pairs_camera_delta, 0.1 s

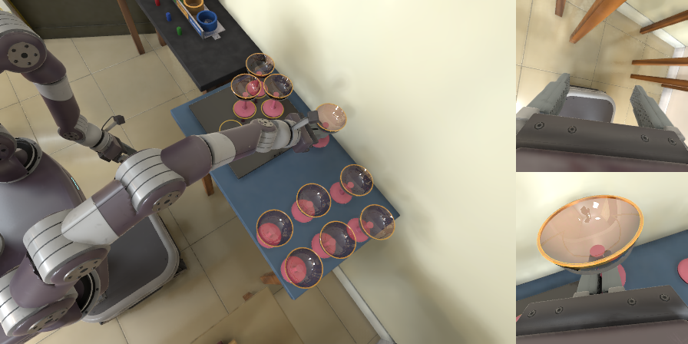R 183 -116 755, 79 -14 60, 39 86 -32, 9. L -427 -42 941, 44 39 81, 60 54 -59, 94. Base. Camera 1515, 9 -38 -92

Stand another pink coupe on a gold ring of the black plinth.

R: position x=-40 y=-12 z=-5 rotation rx=+0.3 ry=-1.4 rz=-3.2 grip=-3 | L: position x=+0 y=+0 z=+0 | base forward=+0 left=+0 turn_left=+0.0
